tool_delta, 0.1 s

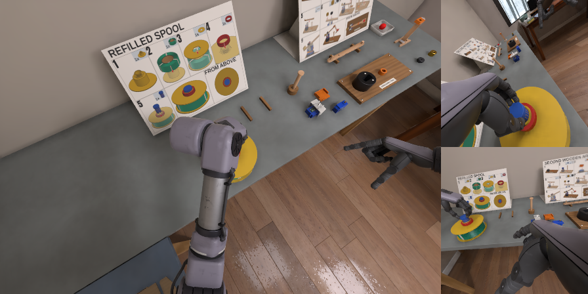R 385 521 171, -61 75 -26, -27 12 96, 71, tips 15 -12 123, 26 105 125, 5 43 74, -11 40 66, -27 38 60. L 29 539 234, 0 100 0, -73 0 -68, 31, tips 15 -24 124, 22 -69 125, 5 -71 125, -12 -43 56, -28 -40 50. Base. Camera 646, -1 92 40, 100 1 0

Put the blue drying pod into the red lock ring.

R500500500500500500501t500500500i500500500m500500500r500500500l500500500 L500500505500500500485t503475493i499512497m500513496r500500500l500501500 B500500500
